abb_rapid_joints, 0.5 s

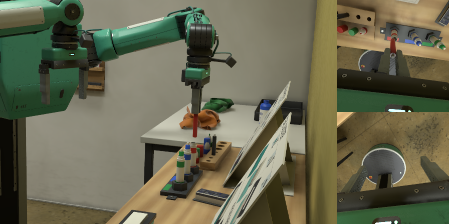R joints 106 50 -86 122 -73 98 -107, 459 -202 255, 0 0 -100, 0 -100 0, 110. L joints 110 31 -106 91 107 -85 75, 626 146 203, -1 0 -100, 32 -95 -1, 12. Torso joints 530. Base. Camera 1360 -1026 453, -57 80 -19, 81 58 4
T_ROB_R: MoveAbsJ [106.1,50.4,-86.1,121.8,-72.6,98.2,-106.9], vmax, fine, tool0;
T_ROB_R: g_MoveTo 110.0;
T_ROB_L: MoveAbsJ [109.9,31.3,-106.4,90.8,107.1,-84.7,74.9], vmax, fine, tool0;
T_ROB_L: g_MoveTo 11.8;
Set_torso [530.3];
Set_base [0.0,0.0,0.0];

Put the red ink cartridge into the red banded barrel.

T_ROB_L: MoveAbsJ [109.0,30.8,-106.4,90.9,106.5,-83.8,75.6], vmax, fine, tool0;
T_ROB_L: g_MoveTo 7.9;
